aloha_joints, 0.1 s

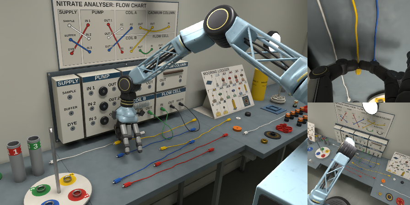R joints 17 65 34 76 -27 48 -149, 858 84 42, -2 18 -98, -98 20 5, 0, tips 0 -13 158, 30 119 162, 0 9 160, -30 116 164. Torso joints 521. Base. Camera 13 701 652, 67 -65 -37, -68 -73 3
[0.296, 1.133, 0.588, 1.335, -0.478, 0.829, -2.609, 0.00, 0.000, -0.013, 0.158, 0.030, 0.119, 0.162, 0.000, 0.009, 0.160, -0.030, 0.116, 0.164, 0.521, 0.000, 0.000, 0.000]

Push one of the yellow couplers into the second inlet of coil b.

[0.296, 1.133, 0.588, 1.334, -0.478, 0.830, -2.610, 0.00, 0.000, -0.011, 0.157, 0.030, 0.115, 0.165, 0.000, 0.004, 0.158, -0.030, 0.115, 0.165, 0.521, 0.000, 0.000, 0.000]
